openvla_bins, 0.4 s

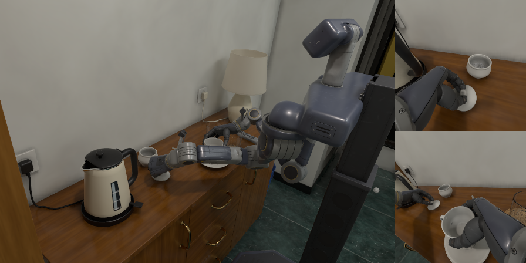R 74 66 1260, -44 85 -29, -85 -29 43, 77, tips 15 2 125, 21 93 125, 4 93 126, -12 90 122, -28 91 109. L -154 160 1154, -3 51 86, 100 9 -1, 14, tips 14 -29 125, 24 -58 126, 6 -58 125, -10 -43 56, -22 -42 51. Camera 1529, 8 -88 -47

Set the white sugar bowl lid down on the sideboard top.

128 128 128 128 128 128 164 128 128 128 128 128 128 128 128 128 128 128 128 128 128 128 128 128 128 128 128 128 68 128 133 128 128 121 128 128 121 128 128 129 130 128 129 129
